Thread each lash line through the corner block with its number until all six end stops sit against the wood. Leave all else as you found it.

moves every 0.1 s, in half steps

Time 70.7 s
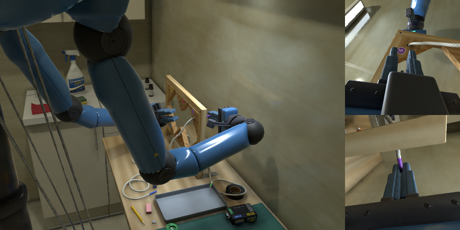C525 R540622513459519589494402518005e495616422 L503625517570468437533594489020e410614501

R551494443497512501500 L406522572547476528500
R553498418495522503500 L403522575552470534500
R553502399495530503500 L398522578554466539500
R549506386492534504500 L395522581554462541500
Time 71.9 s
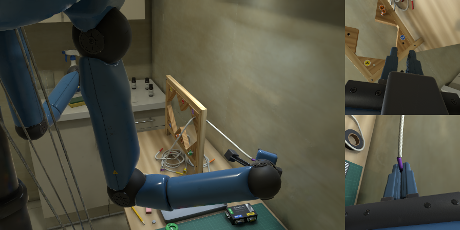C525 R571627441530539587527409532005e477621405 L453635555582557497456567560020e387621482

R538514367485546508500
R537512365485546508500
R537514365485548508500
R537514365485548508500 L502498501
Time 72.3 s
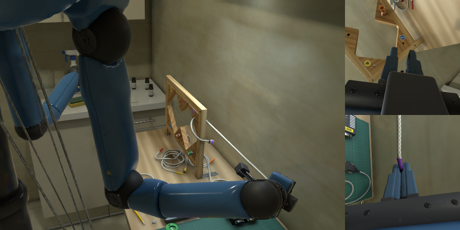C525 R579630412555550567543414529005e476621404 L453635555582557497456566560020e387621481

R535512368485546506500
R531512382487540506500
R526510403490532505500
R520506429492524504500
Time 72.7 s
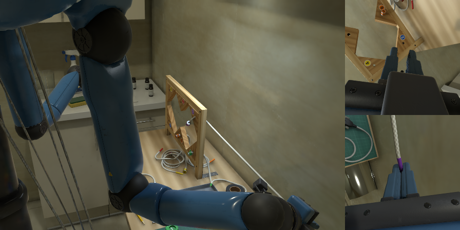C525 R586633386569558544554419522005e479620400 L453635555582557497456566560020e387621482

R511504453495516503500
R504502474497510501500
R502502488
hold
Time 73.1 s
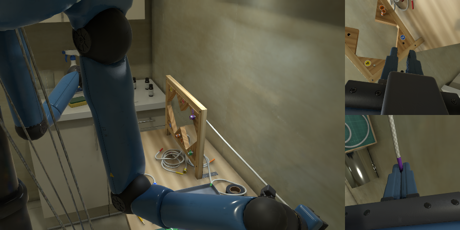C525 R587633379572560536557420519005e480620399 L453635555582557497456566560020e387621481

R500498500498500499500
hold
hold
hold
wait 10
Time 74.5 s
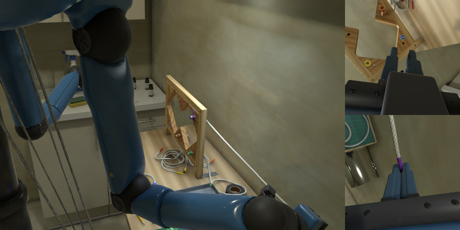C525 R587633379572560536557420519005e480620399 L453635555582557497456566560020e387621481

R495506515499500504500
R488514536500500506500
R478524566499502510500
R468534595497500516500
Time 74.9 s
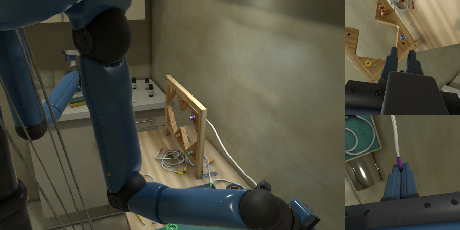C525 R585636387569563535561423520005e476621403 L454635555582557497456566560020e387621481

R459540615496500518500
R457542623496500518500
R456544625494498517500
R455544622495498515500
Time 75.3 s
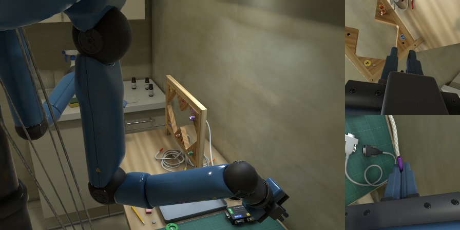C525 R576646413560574532571433523005e464621408 L453635555582557497456566560020e387621481

R455544622497498514500
R455542622498496512500
R455544622497496509500
R454544624497496508500
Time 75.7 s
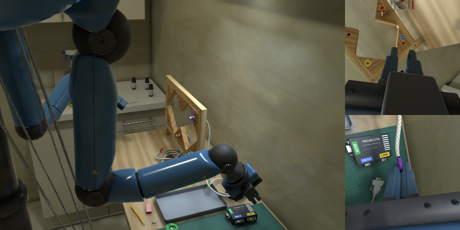C525 R565656440552580530576440526005e458620404 L453635555582557497456566560020e387621481

R453544623498496506500
R453544621499496504500
R457540610
R465534594499498502520
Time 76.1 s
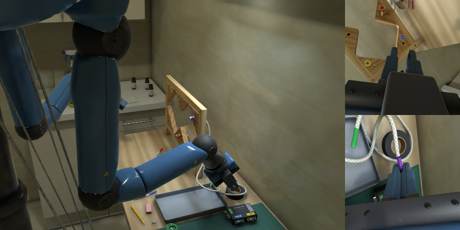C525 R555665466550582530577443529005e461621402 L453635555582557497456566560020e387621481

R477522564
R487510534
R496504513
hold
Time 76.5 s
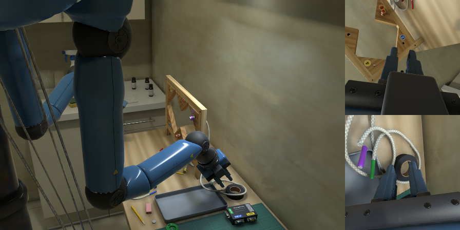C525 R552668475549582529577443529025e465621403 L453635555582557497456566560020e387621481

hold
R501498498500500500495
R497490497
R491480495
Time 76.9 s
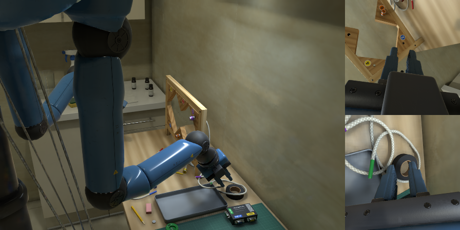C525 R551667475549582529577443529020e464621403 L453635555582557497456566560020e387621481

R480458489500498500500
R470440482495492496500
R454438474479466487500
R448446474465446480500
